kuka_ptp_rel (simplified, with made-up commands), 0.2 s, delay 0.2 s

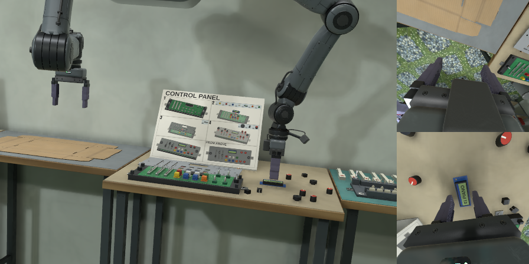R joints 33 67 -98 94 -28 -22 20, 226 -422 39, 0 0 -100, -100 10 0, 44. L joints -30 -5 10 130 5 -100 -16, 253 300 215, 0 0 -100, 0 -100 0, 94. Torso joints 657. Base. Camera -1247 -235 401, 99 5 -16, 7 -99 8

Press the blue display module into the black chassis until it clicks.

R: PTP_REL {A1 -0.48, A2 -1.28, A3 -0.05, A4 -2.02, A5 0.61, A6 0.63, A7 -0.37}
